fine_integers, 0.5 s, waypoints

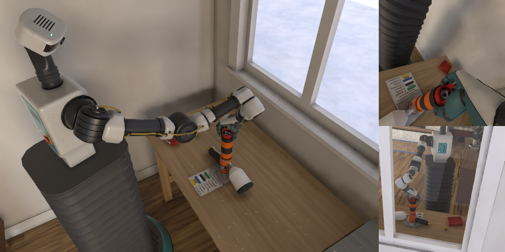R 551 -292 266, 0 0 -100, -21 98 0, 49, tips 13 15 124, 21 78 125, 4 80 125, -13 72 122, -27 74 109. Base. Camera -225 -913 1213, 49 56 -66, 72 -69 -5
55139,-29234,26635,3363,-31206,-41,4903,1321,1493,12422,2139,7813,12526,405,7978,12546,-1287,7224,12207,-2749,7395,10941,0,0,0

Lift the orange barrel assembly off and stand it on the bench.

55177,-29237,27775,2012,-31336,-5,3403,1721,5394,11222,2012,5442,12006,457,6517,12253,-1223,6724,12109,-2742,7379,10940,-12,-7,-3
